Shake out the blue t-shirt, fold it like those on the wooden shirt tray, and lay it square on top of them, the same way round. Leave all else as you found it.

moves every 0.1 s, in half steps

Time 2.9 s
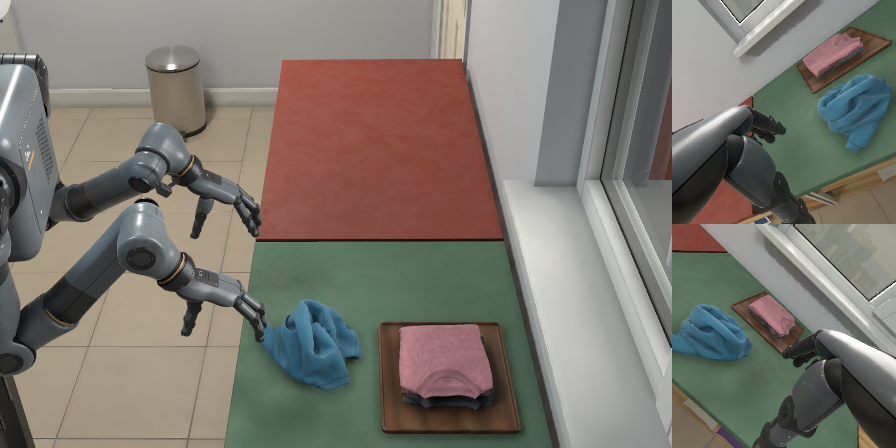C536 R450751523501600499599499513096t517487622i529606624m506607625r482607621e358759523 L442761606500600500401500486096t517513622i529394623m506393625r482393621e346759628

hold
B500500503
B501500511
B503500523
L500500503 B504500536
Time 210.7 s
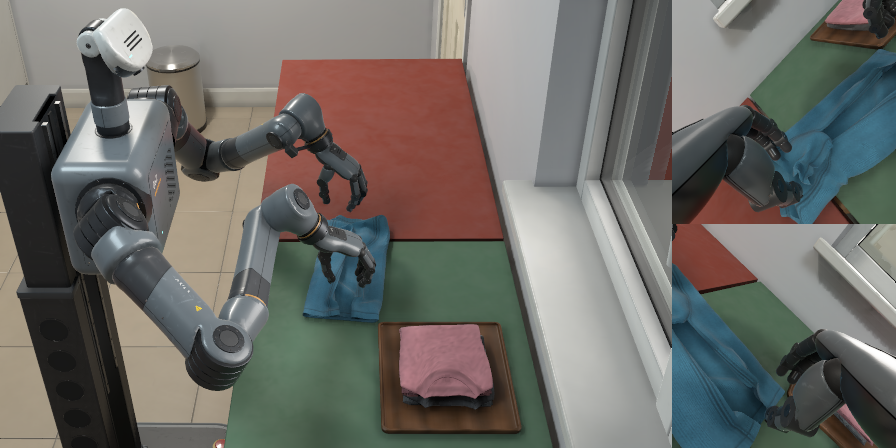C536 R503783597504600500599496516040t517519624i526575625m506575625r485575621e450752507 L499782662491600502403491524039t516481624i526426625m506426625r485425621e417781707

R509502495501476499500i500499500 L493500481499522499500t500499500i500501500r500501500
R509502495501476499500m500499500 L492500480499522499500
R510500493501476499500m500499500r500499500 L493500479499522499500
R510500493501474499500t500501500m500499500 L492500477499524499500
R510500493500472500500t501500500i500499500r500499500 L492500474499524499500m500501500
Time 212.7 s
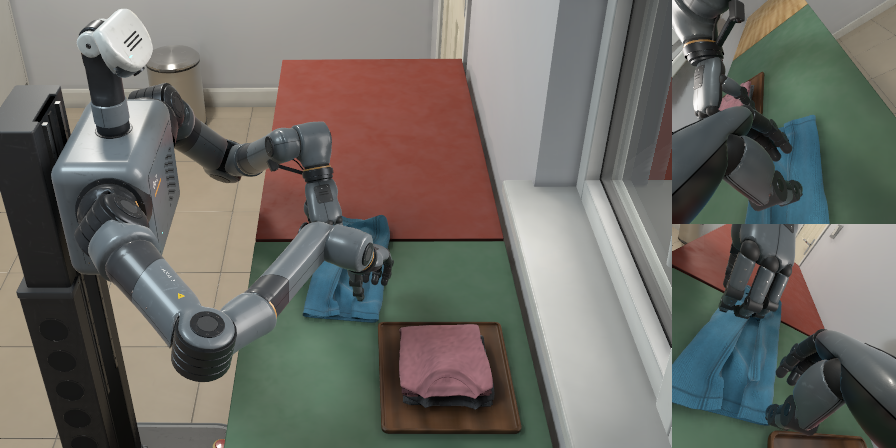C536 R513788593504600508538491592035t517521624i526572625m506572624r485573621e447737497 L488784624498600505472494596036t517480624i526427625m506427625r485427621e432779702

R504510496500480500500 L493506452500526500500
R503510497501482501500 L494512450500524500500
R501512499501484501500 L494516450499524499500t500499500m500501500e522504471
R501512499500488500500 L494518450497522500500
R503514497500490500500 L495520452499520501500
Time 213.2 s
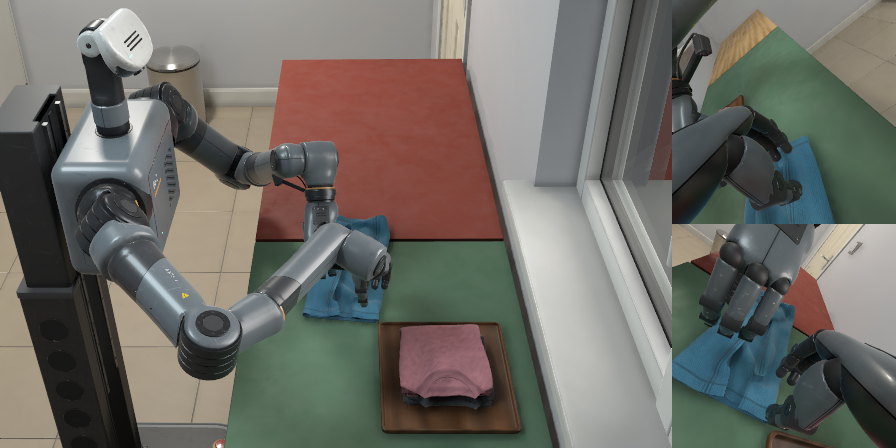C536 R513791592502600509523491597035t517521624i526572625m506572624r485573621e449738499 L487788610499600505494495600035t517479624i526427625m506428625r485427621e439779695

R501514499500488500500 L497520453500518500500
R501514499500490500500 L498520455499518499500
R501514499500492500500 L497520459499516499500
R501512499500492500500 L495518463500514500500
R500510500499492499500 L497516467500512500500
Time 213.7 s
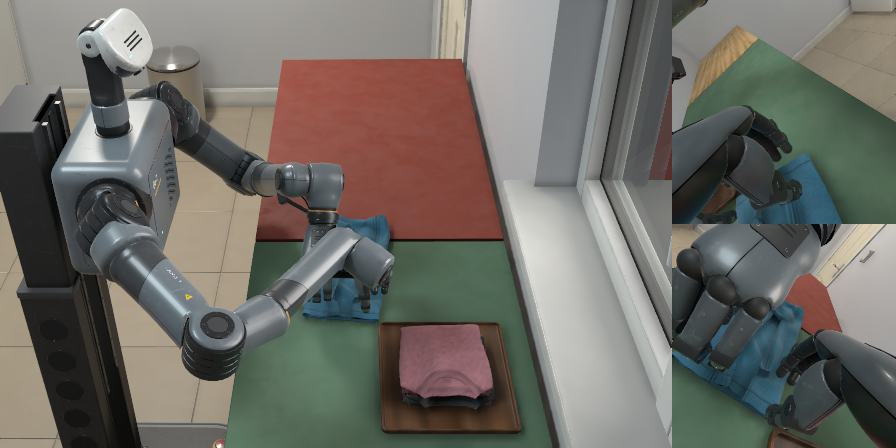C536 R514794592501600509515491599035t517521624i526572625m506572624r485573621e450740501 L486794599500600506509494599034t517479624i526427625m506428625r485427621e445779688

R499510499500494500500 L499512473500510500500
L499508484500506500500
hold
hold
hold
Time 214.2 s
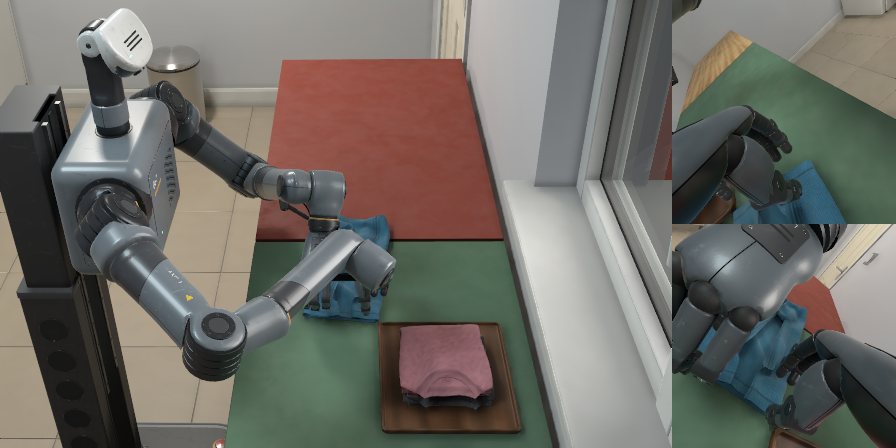C536 R514795592501600509513491599035t517521624i526572625m506572624r485573621e450741501 L486795596500600506513494599034t517479624i526427625m506428625r485427621e446779685

hold
R501506499 L500506500i500501500r500501500
R501514499 L500514497
R500522500 L500520497
R500524500 L500524497
